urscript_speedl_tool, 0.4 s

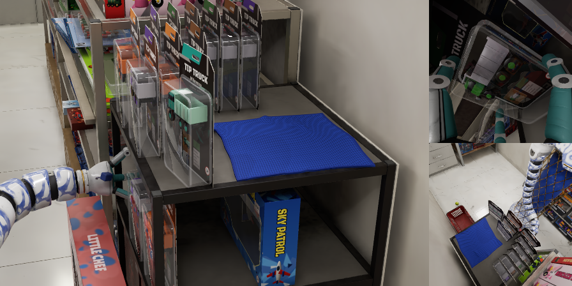R -168 798 1562, 95 1 31, 0 100 -1, 142, tips 0 -80 146, 73 40 145, -69 38 146. Camera 1472, 0 41 91, 100 -1 0

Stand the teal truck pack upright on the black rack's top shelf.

speedl(in_tool([0.000, -0.002, 0.002, -0.01, -0.02, 0.00]), a=5)
rq_move(16)
set_thumb([0.000, -0.022, -0.006])
set_index([0.043, 0.015, -0.013])
set_middle([-0.048, 0.020, -0.012])
